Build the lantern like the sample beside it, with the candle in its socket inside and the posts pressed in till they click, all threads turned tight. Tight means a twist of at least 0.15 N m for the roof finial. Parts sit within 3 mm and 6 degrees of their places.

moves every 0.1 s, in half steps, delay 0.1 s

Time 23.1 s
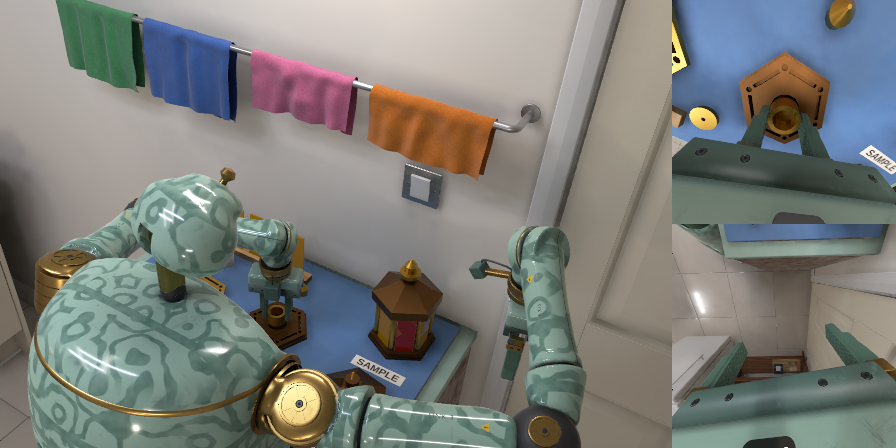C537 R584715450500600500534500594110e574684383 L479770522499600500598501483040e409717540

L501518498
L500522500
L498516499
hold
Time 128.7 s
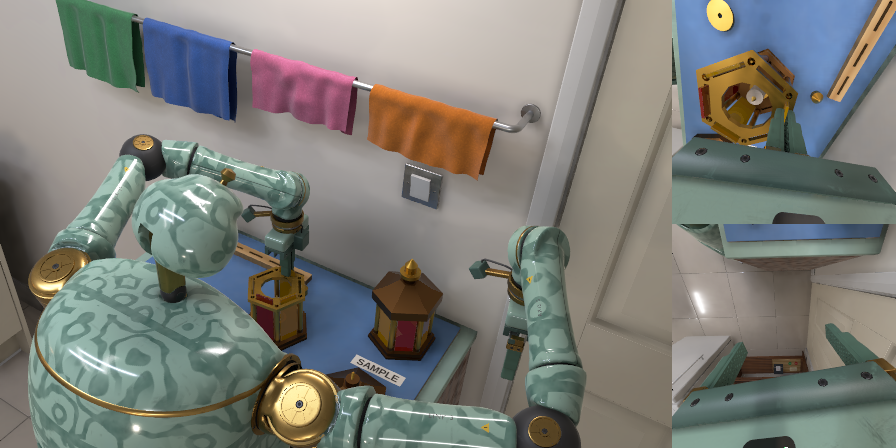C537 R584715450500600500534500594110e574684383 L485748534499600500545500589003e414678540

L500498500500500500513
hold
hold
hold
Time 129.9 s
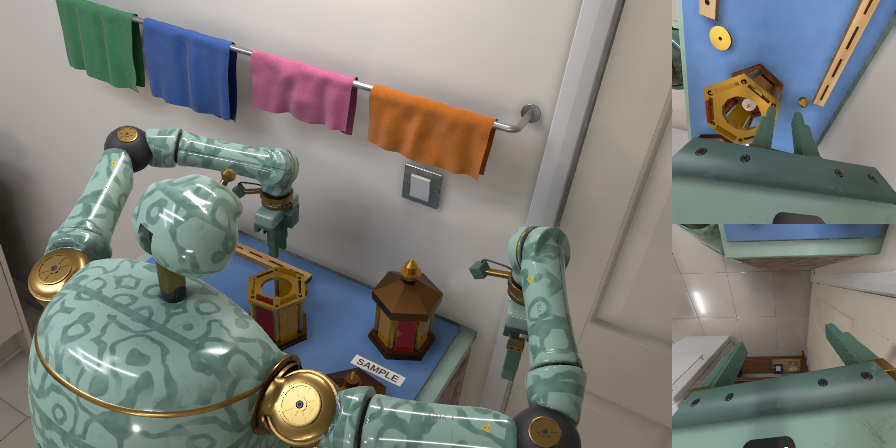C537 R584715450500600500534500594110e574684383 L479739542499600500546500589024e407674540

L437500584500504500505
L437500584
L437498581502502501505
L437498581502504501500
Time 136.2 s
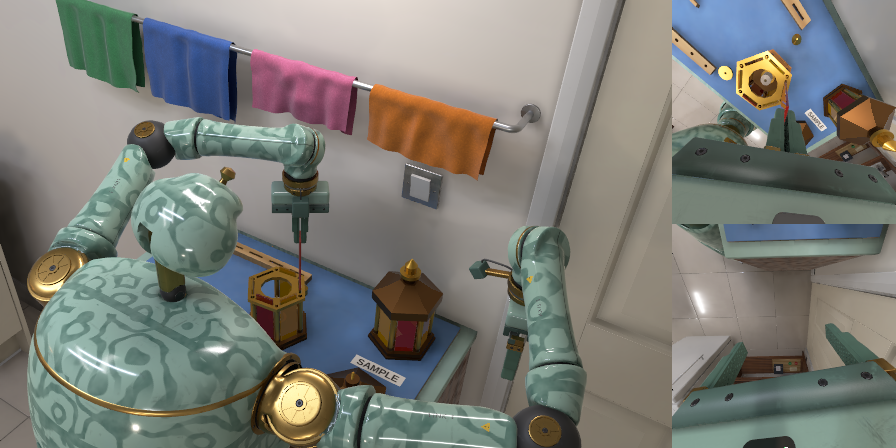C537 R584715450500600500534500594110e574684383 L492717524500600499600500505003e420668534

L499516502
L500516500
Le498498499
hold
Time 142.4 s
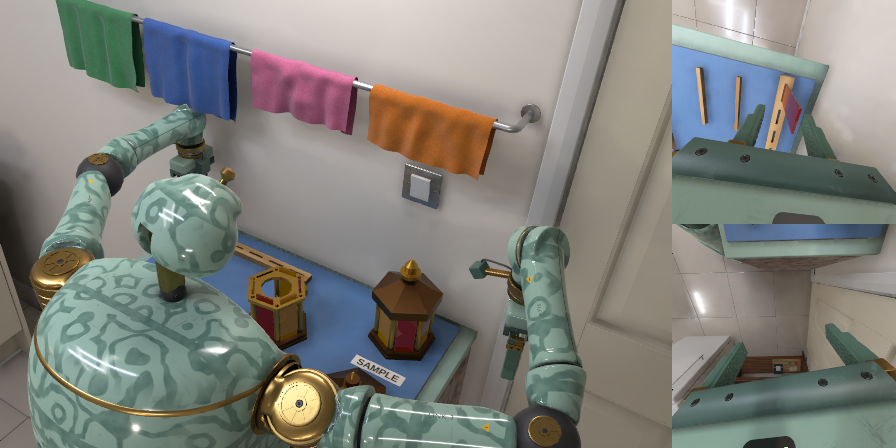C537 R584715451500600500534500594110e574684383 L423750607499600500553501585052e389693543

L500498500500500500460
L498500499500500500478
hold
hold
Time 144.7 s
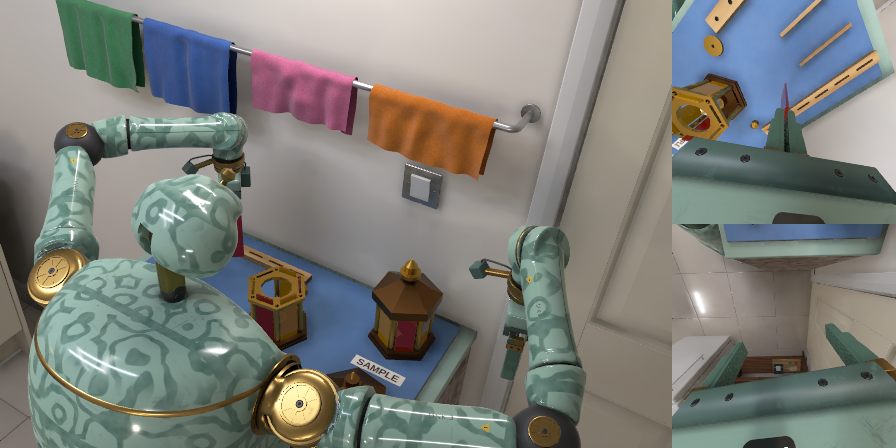C537 R584715450500600500534500594110e574685383 L454730561499600500485500599003e384672539

L554446418500464500500
L554446418498464499500
L553448420498466499500
L548458424498468499500
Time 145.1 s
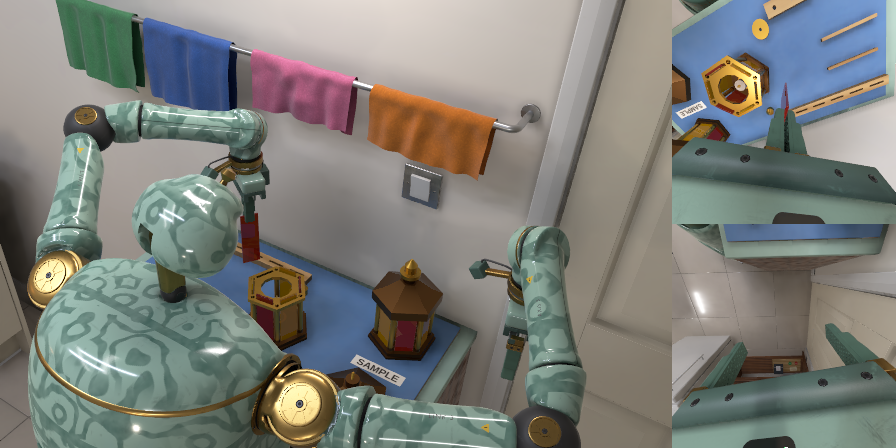C537 R584715450500600500534500594110e574685383 L465719544499600500460499591003e392660535

L542470434498472499500e540454471
L525490461498484499500
L509508486
L500514500
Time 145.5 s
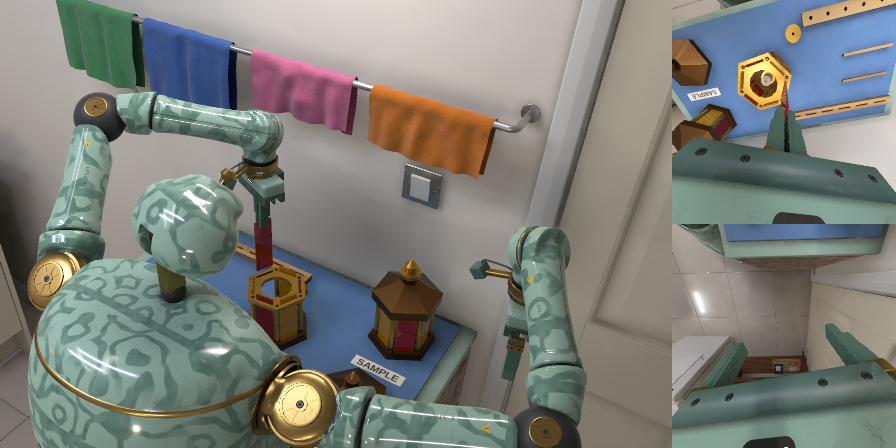C537 R584715450500600500534500594110e574684383 L472715533499600500445500584003e400651530

L499510502500500500500
hold
hold
hold
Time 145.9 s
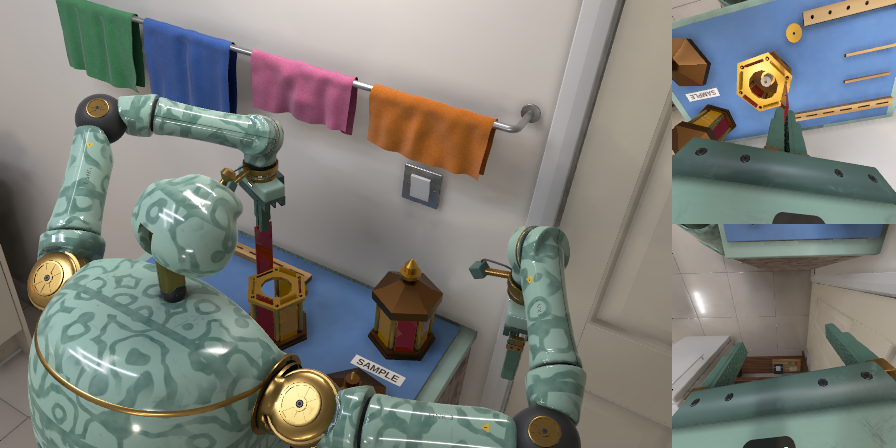C537 R584715450500600500534500594110e574685383 L472717533499600500445500584003e400652530

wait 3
L498504499500498500500
L498512499
L499516502
L499514502
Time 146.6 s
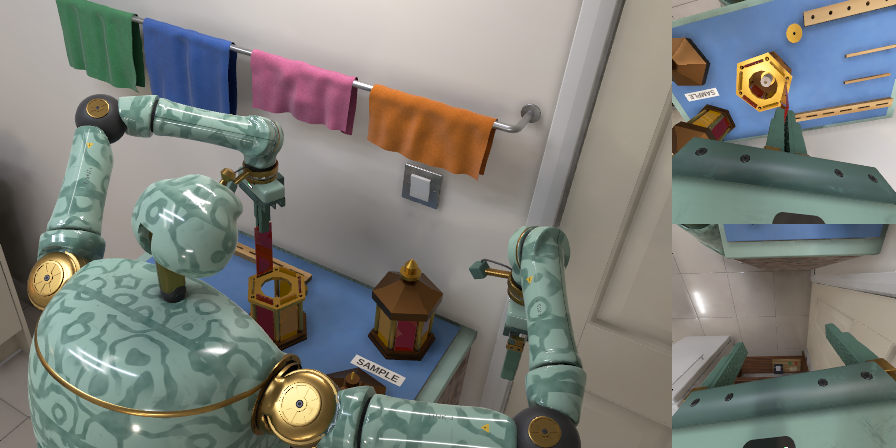C537 R584715450500600500534500594110e574685383 L472718533499600500445500583003e400653530

L500510500
hold
hold
L498498499
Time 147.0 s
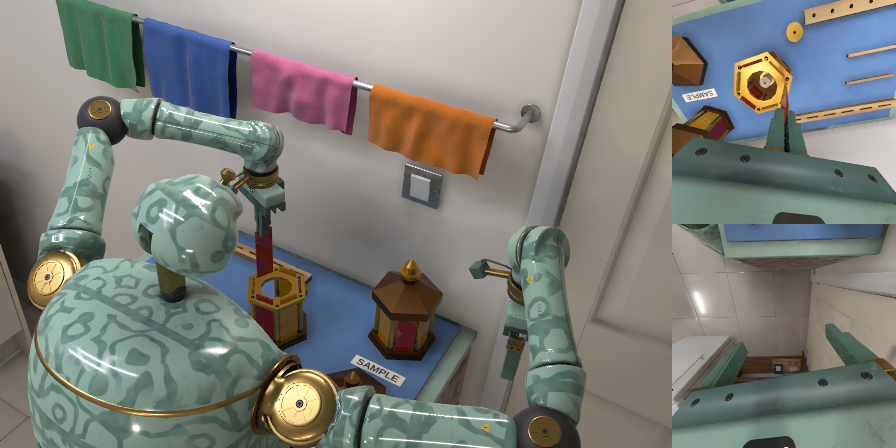C537 R584715450500600500534500594110e574685383 L472720533499600500445500583003e400654531

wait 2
L500528500
L500558500
L500582500
L499588502
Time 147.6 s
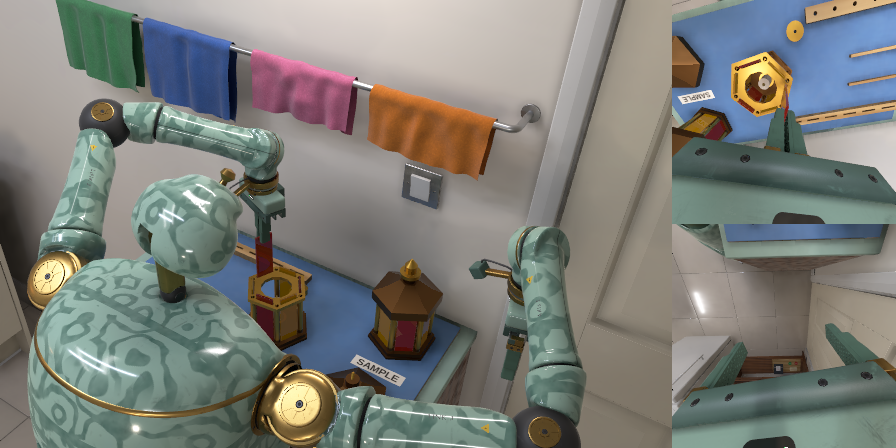C537 R584715450500600500534500594110e574685383 L472726533499600500445500583003e401657533

L500584500
L500570500
L500552500
L498534499
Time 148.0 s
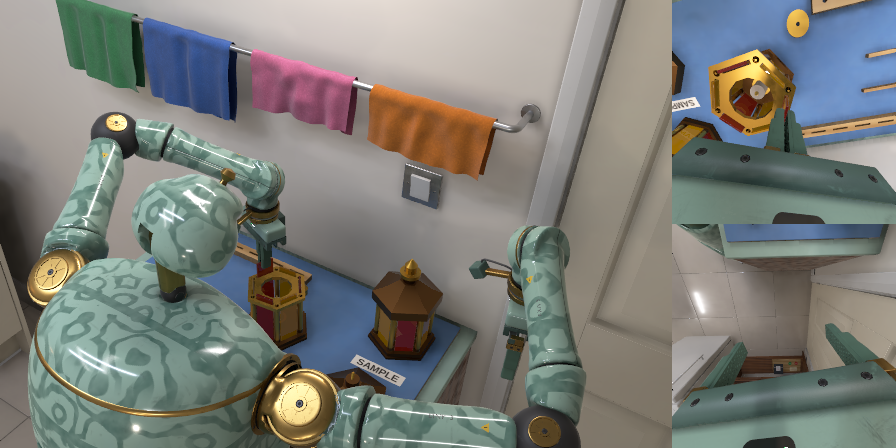C537 R584715450500600500534500594110e574685383 L472744534499600500445500583003e403666537

L498516499
hold
hold
hold
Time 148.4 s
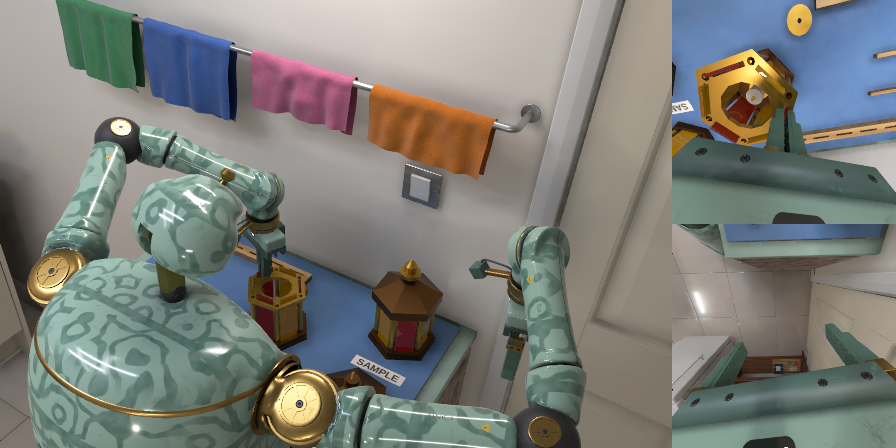C537 R584715450500600500534500594110e574685383 L472748533500600500445500583003e404668538

L500500500500502500513
hold
hold
hold
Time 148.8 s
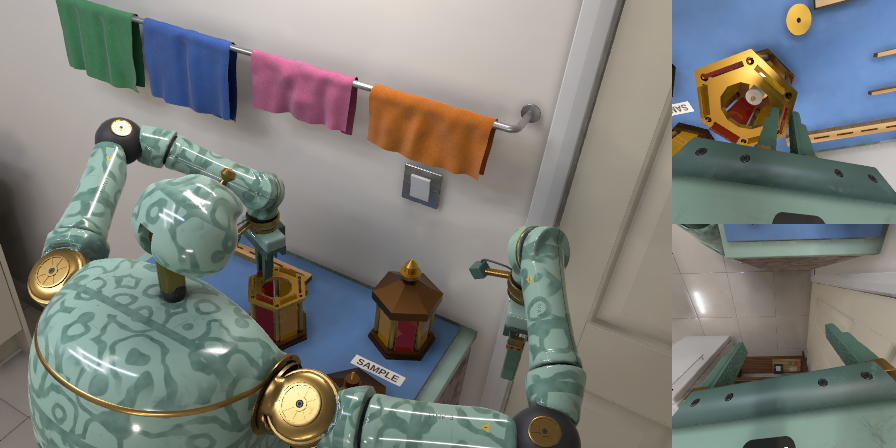C537 R584715450500600500534500594110e574685383 L472748534499600499446500584016e404669538

L498492499
L498480499
L506464490500502500503
L520450472500506500500
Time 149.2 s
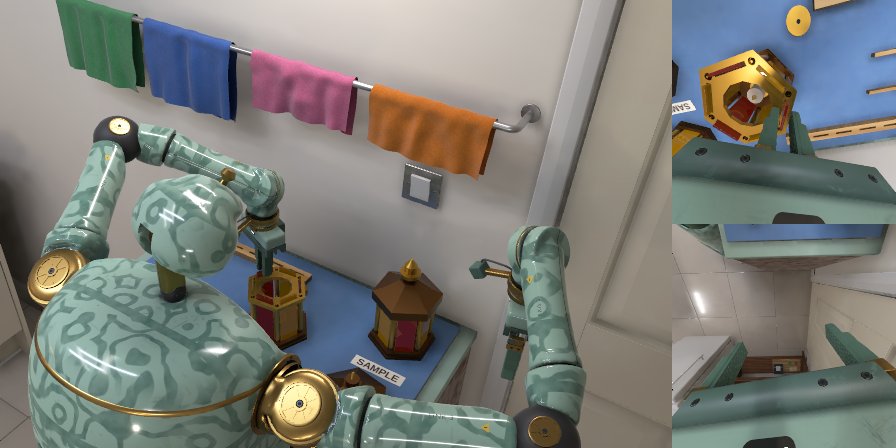C537 R584715451500600500534500594110e574685383 L472746533500600500446500584016e403668538

L538454451500512500507
L553470432500518500500
L560486420500520500505
L563490416500520500500
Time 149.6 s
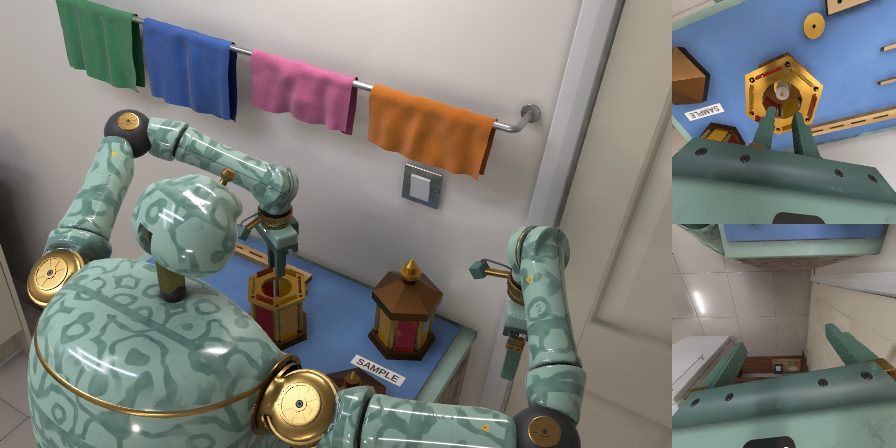C537 R584715450500600500534500594110e574685383 L481738522500600500454500589029e411662535

L561496418500520500505
L560502420500520500500
L560512420498520499505e576506466
L560524420498520499500e576512463
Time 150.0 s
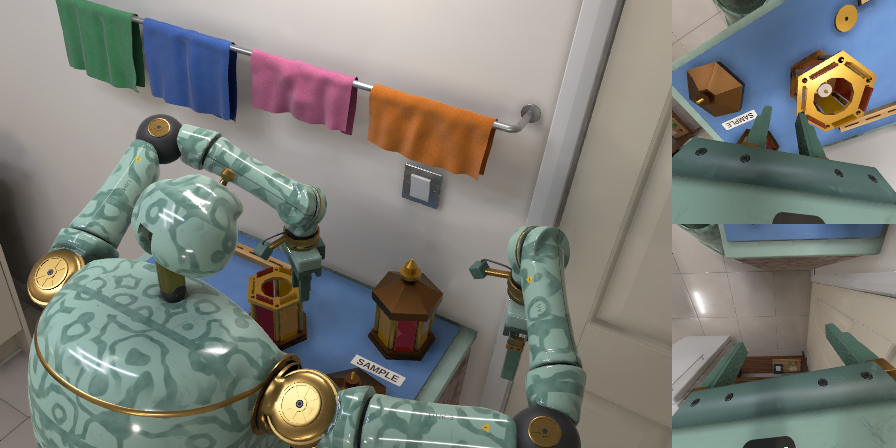C537 R584715450500600500534500594110e574685383 L494737505499600500468500595039e427661528

L559530422499520497504
L558532423501520498500
L558532423501520498505
L558534423498520499500
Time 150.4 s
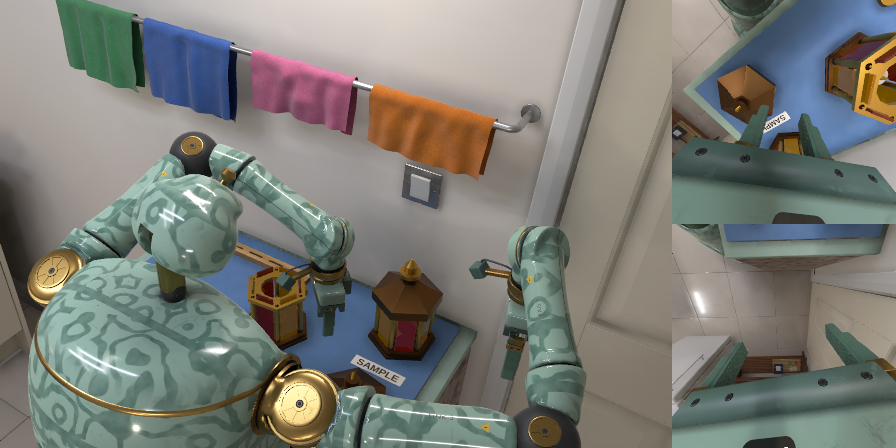C537 R584715450500600500534500594110e574685383 L507744488499600500482500598048e443665520

L556534427498518499504
L551538435501516498500e558552457
L537534453501512498500e540552471
L518528479499506497500
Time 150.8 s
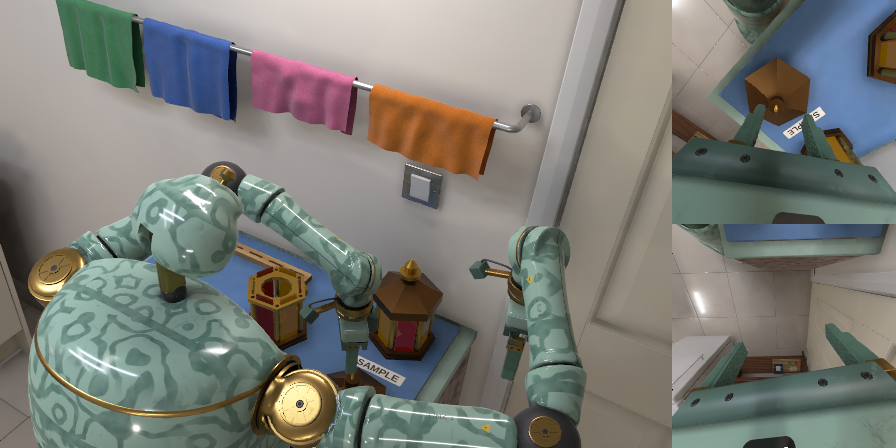C537 R584715450500600500534500594110e574684383 L518751473499600500495500600052e457674509

L504520498
L498512503
L499506502
hold
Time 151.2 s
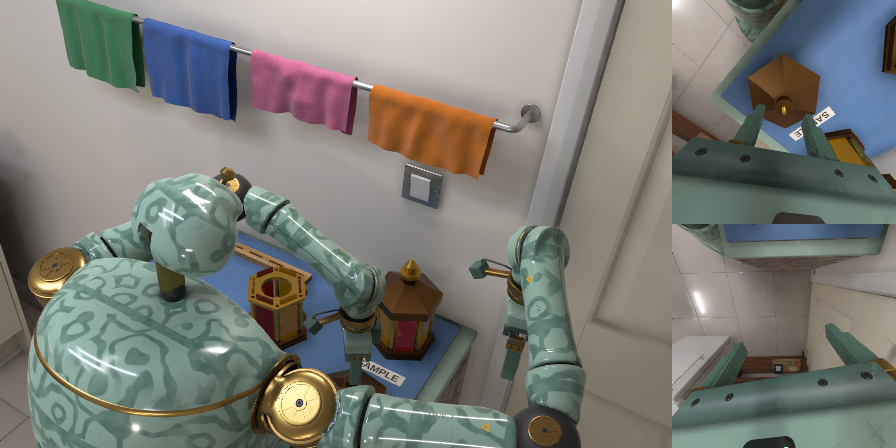C537 R584715451500600500534500594110e574684383 L520755472500600500496500600052e460679508

hold
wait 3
L498516499
L498532499
L500540500500502500500
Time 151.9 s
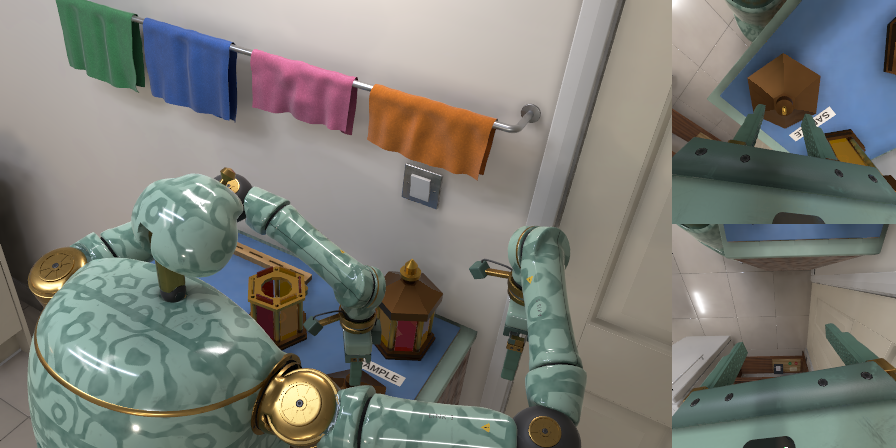C537 R584715450500600500534500594110e574684383 L520757472500600500496500600052e460680508

L500538500
L500526500
L498510499
L498502499
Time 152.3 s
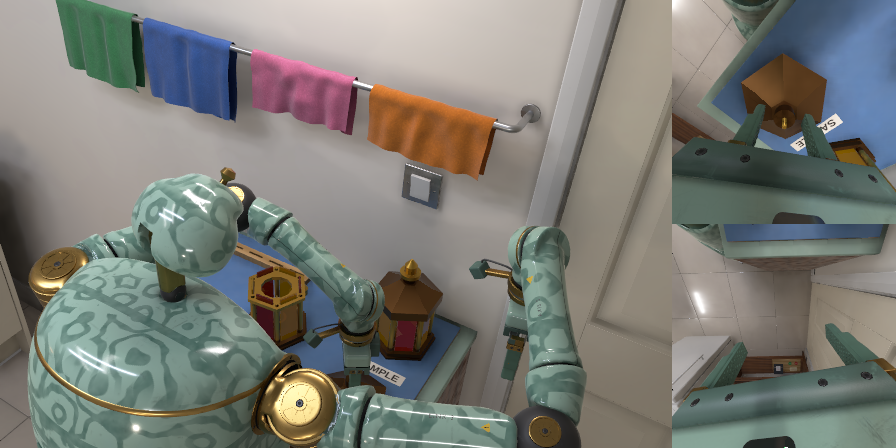C537 R584715450500600500534500594110e574684383 L520764471500600499497501600052e461685508

hold
hold
L500498500500500500463
hold
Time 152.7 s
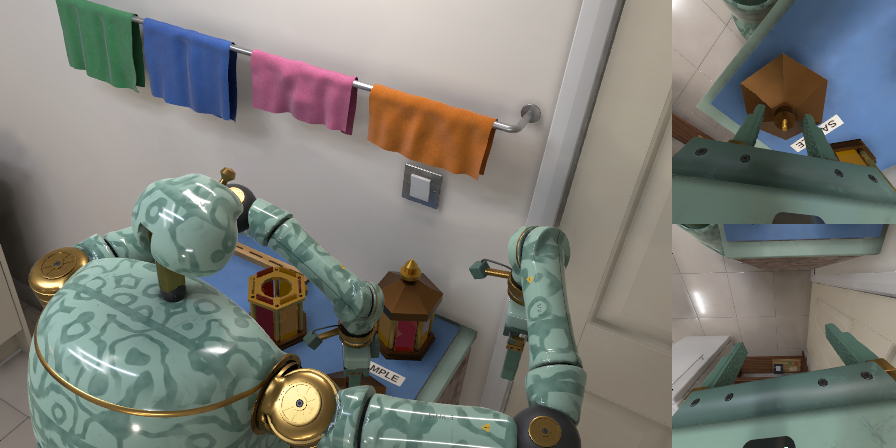C537 R584715450500600500534500594110e574684383 L520765471500600500497500600052e461685508

hold
hold
hold
L498488499
L496472502
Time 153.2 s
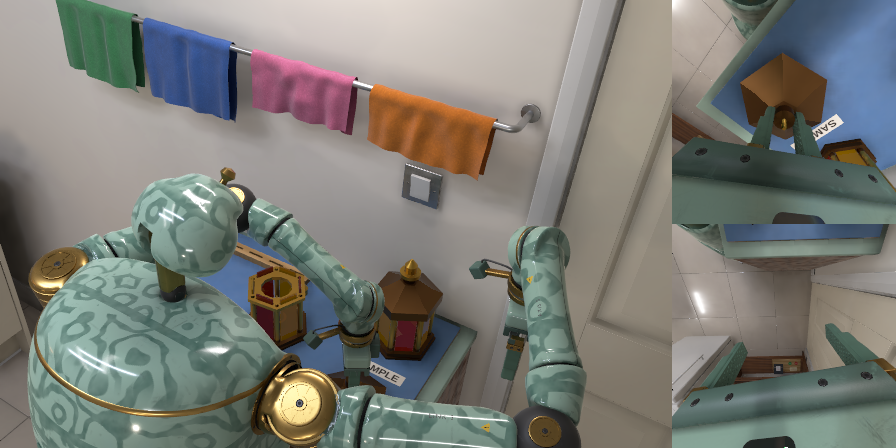C537 R584715450500600500534500594110e574684383 L520764471500600500497500600027e461685508

L485446516500508500500
L471424534500516500500
L459414550500520500500
L452414557500524500500
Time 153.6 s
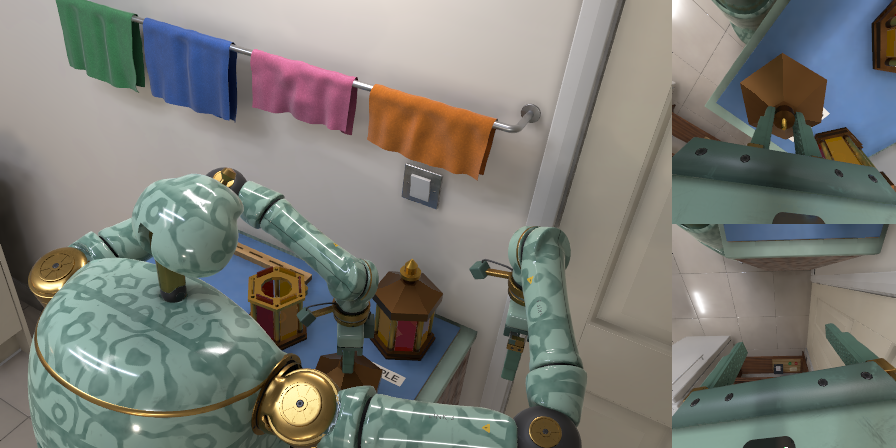C537 R584715450500600500534500594110e574684383 L516752476500600500505500600027e457679512

L450414560501526503500
L449414562501526503500
L448416564500528500500
L445424567500530500500
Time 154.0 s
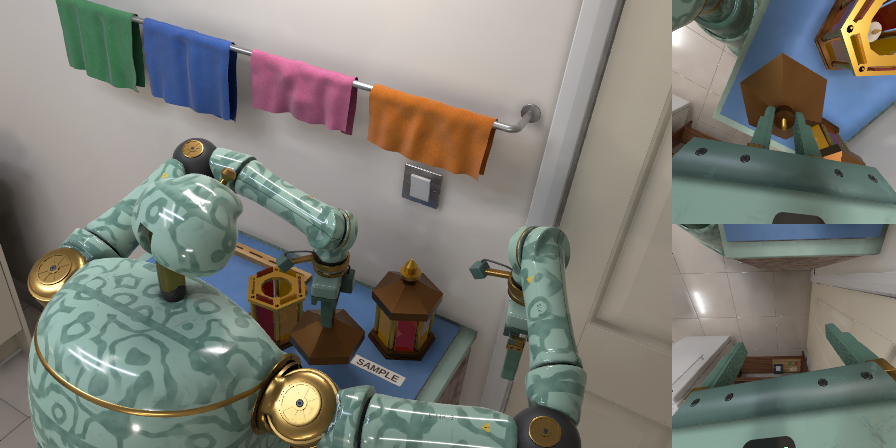C537 R584715450500600500534500594110e574684383 L506735489500600500523500597027e444669522

L440446576500532500500
L433468583501534503500
L429484590501536503500
L429494590500538500500
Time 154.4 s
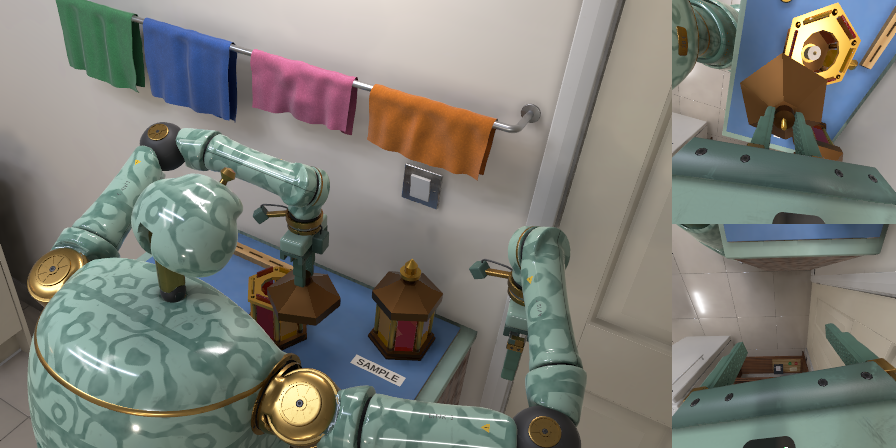C537 R584715450500600500534500594110e574684383 L493725506500600500545500589027e427666531

L432504585500536500500
L439510573501532503500
L463514543501520503500
L486518515
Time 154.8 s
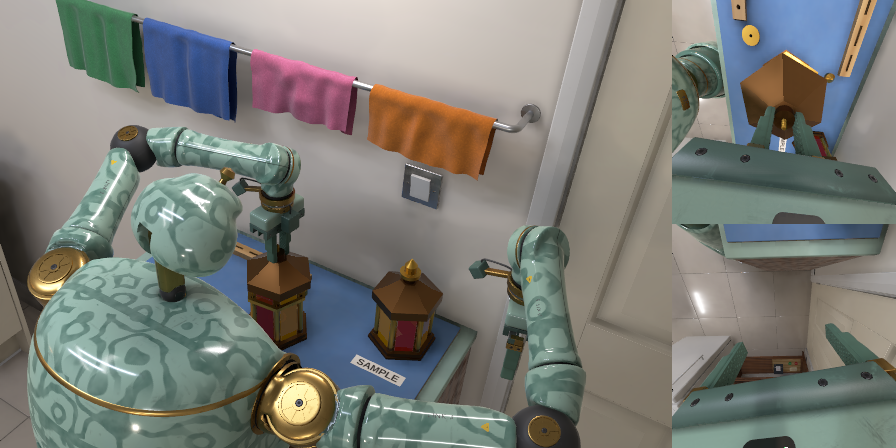C537 R584715451500600500534500594110e574684383 L480726522499600499565501576027e411673539

L499514502
L500508500
hold
L498500499
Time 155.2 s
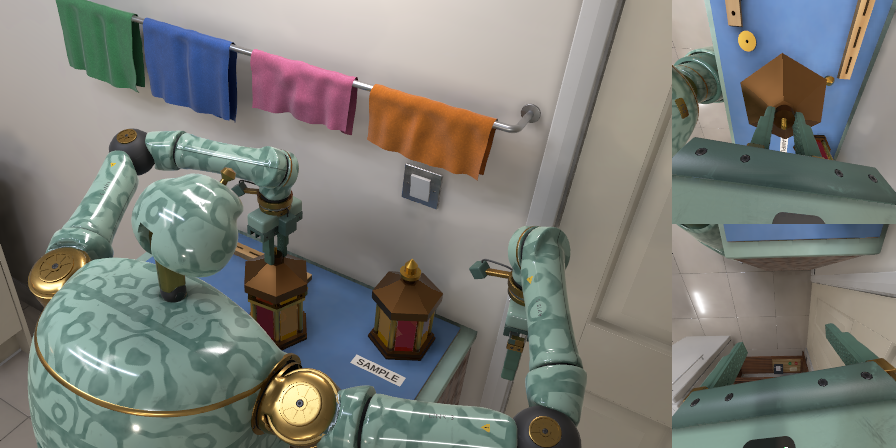C537 R584715450500600500534500594110e574684383 L479729523499600499567501575027e409675540

hold
hold
hold
L501512498
L503526499
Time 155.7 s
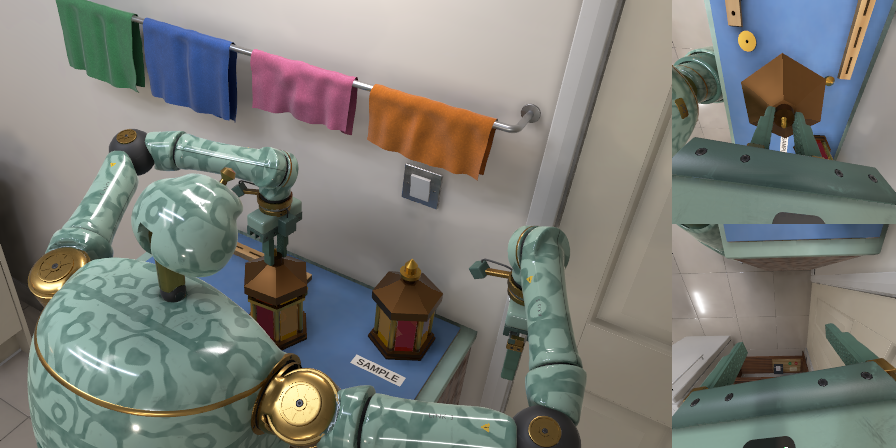C537 R584715450500600500534500594110e574684383 L479729523499600500566501575027e409676540

L501530498
L501522498
L498510499
L498504499
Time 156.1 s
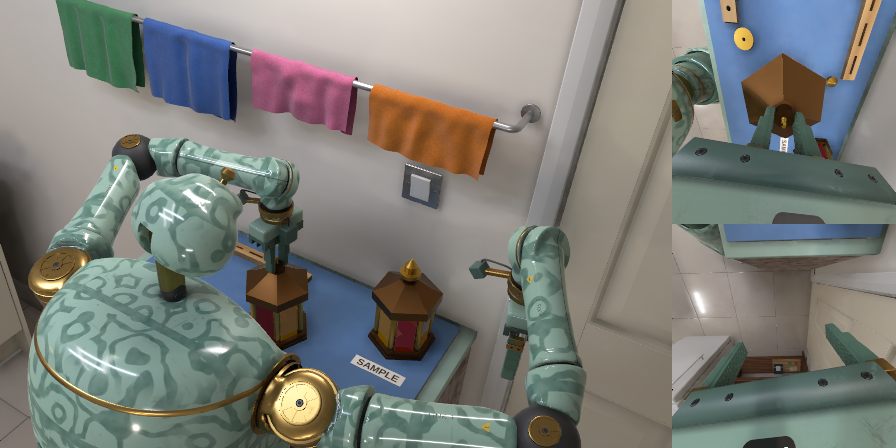C537 R584715450500600500534500594110e574684383 L480734523499600500566501575027e410679541

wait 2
L498496499
L498490499
L498488499
L499494497
